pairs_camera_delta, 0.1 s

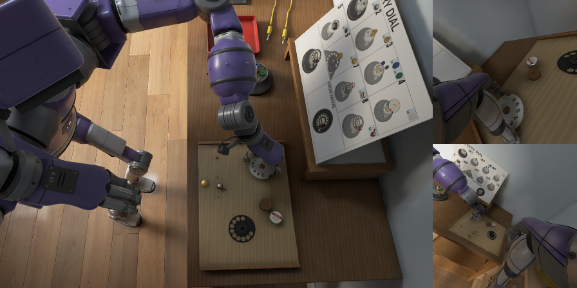R -199 85 537, -2 40 92, 100 5 0, 96, tips 15 -12 123, 21 106 124, 4 106 125, -13 107 122. L 134 63 897, -2 40 92, -91 -38 15, 59, tips 15 4 125, 15 -97 125, 6 -43 74, -10 -40 66. Base. Camera 1732, 2 -40 -92

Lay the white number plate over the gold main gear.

R: position x=+0 y=+0 z=+0 thumb thumb_x=+0 thumb_y=+0 thumb_z=+0 | L: position x=+0 y=+0 z=+0 grip=-6 thumb thumb_x=+0 thumb_y=-4 thumb_z=+0 index index_x=+0 index_y=+5 index_z=+0 middle middle_x=+0 middle_y=-1 middle_z=+0 ring ring_x=+0 ring_y=+0 ring_z=+0 | base forward=+0 left=+0 turn_left=+0.0
